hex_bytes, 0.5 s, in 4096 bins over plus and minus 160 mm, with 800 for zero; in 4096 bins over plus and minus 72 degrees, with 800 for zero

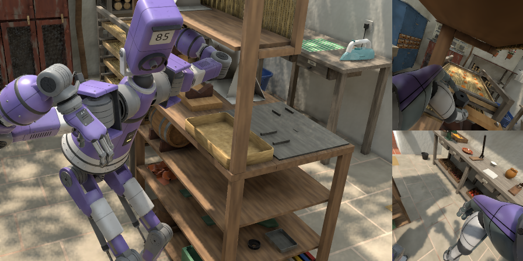R -247 605 1073, -5 97 25, 85 17 -50, 80, tips 15 -1 124, 21 95 125, 4 94 125, -12 95 122. L -92 568 2253, 41 47 78, 82 19 -54, 28, tips 16 -17 124, 15 -77 125, 7 -43 68, -10 -41 60. Base. Camera 864, 2 44 90, 100 -5 0

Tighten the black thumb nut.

80080080080080080029D80080080080080080080080080080080080083380F8139DE7A2711D2880377E7FF8068768088007F7822800801822800800800
